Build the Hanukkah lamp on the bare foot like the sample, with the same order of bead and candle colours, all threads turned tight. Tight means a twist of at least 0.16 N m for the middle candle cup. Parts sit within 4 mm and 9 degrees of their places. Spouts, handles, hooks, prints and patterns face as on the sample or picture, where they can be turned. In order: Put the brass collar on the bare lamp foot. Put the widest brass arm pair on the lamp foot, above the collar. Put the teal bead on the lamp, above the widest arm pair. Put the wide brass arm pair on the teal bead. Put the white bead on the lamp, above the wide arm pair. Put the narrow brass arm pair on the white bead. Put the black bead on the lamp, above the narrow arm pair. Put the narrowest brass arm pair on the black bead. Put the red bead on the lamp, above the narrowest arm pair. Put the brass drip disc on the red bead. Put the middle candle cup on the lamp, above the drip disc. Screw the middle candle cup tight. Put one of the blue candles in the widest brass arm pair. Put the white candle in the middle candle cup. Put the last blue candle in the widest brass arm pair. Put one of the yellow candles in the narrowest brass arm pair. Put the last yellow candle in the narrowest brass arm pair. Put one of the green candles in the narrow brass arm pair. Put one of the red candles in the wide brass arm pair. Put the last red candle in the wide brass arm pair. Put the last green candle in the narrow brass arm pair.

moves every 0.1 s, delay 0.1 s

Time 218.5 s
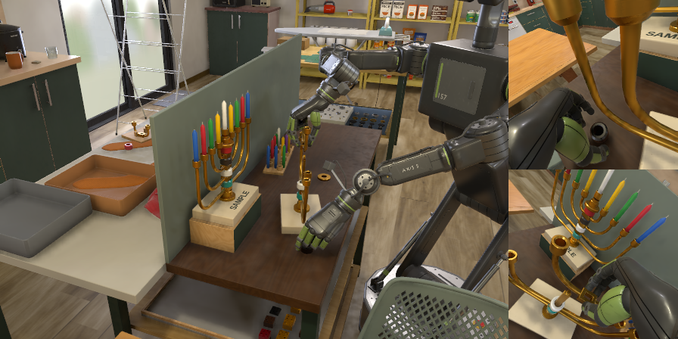C527 R532617537499599488400499500015t516530624i525560625m504560625r490543556l478542551e564577620 L533668485474593527573500568037t515489624i515417625m506456575r490460566l478461560e635595486

R501498491500497499500i496482492
R501498482499494498500
R502501481499494498500
R502505486499496499500
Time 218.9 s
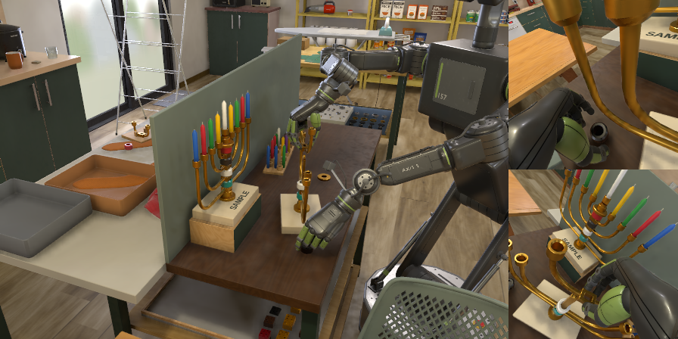C527 R532617532501599487400501495015t515530624i525559625m505560625r490543556l478542551e565577617 L533668485474593527573500568037t515489624i515417625m506456575r490460566l478461560e635595486

R501507493
R501508499
R501509502
R502510502
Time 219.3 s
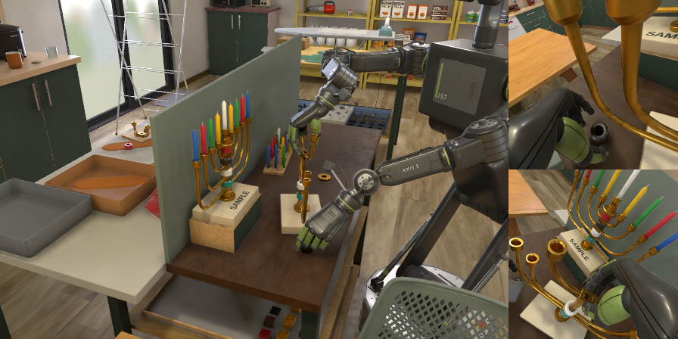C527 R532620529502599487400501493015t515530624i525560625m505560625r490543556l478542551e565579614 L533668485474593527573500568037t515489624i515417625m506456575r490460566l478461560e635595486

R502513501500499500500
R503516501
R503528501
R503541500
